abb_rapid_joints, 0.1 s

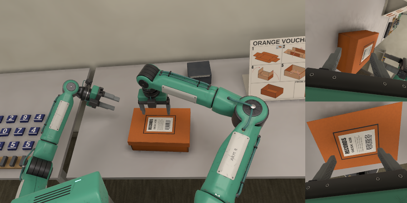R joints 102 40 -91 97 100 -95 -110, 604 -192 187, -1 0 -100, -23 -97 0, 96. L joints 66 11 -40 57 98 -88 -157, 729 -3 139, -17 -83 -53, -11 -52 85, 66. Torso joints 536. Base. Camera -92 -222 1070, 65 3 -76, -11 -98 -14
T_ROB_R: MoveAbsJ [101.7,39.7,-91.3,96.5,99.7,-95.4,-109.7], vmax, fine, tool0;
T_ROB_R: g_MoveTo 96.0;
T_ROB_L: MoveAbsJ [65.6,11.4,-40.1,57.2,98.3,-87.8,-156.8], vmax, fine, tool0;
T_ROB_L: g_MoveTo 66.2;
Set_torso [536.4];
Set_base [0.0,0.0,0.0];

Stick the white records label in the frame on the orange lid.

T_ROB_R: MoveAbsJ [103.6,39.2,-90.0,95.2,101.3,-97.8,-110.1], vmax, fine, tool0;
T_ROB_L: MoveAbsJ [65.6,11.4,-40.1,57.0,98.3,-87.8,-156.9], vmax, fine, tool0;
Set_base [-0.1,0.0,0.0];
